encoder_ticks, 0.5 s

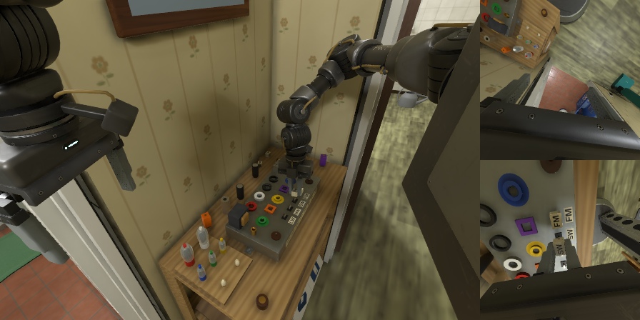R joints 71 71 -109 115 -57 -11 51, 319 -425 97, -8 14 -99, -97 21 11, 19. L joints 121 3 -111 78 -78 35 163, 558 61 454, 0 0 -100, 0 100 0, 110. Torso joints 875. Base. Camera 308 203 671, 26 -78 -58, -96 -28 -6
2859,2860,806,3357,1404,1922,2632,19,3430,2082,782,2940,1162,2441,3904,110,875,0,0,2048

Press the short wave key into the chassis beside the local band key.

2839,2851,803,3340,1428,1913,2663,0,3429,2082,782,2940,1162,2441,3904,110,875,0,0,2048
